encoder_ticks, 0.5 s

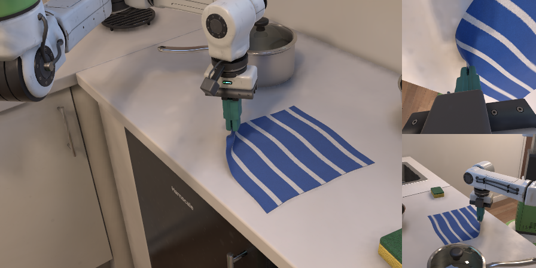R joints 0 89 90 116 -89 -90 -110, 529 -321 58, 0 0 -100, -11 -99 0, 2. Torso joints 396. Camera -340 -459 644, 80 19 -57, 18 -98 -8
2049,3066,3077,3373,1033,1029,794,2,396

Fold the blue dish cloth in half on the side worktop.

2208,3077,3061,3186,1020,1013,952,2,400
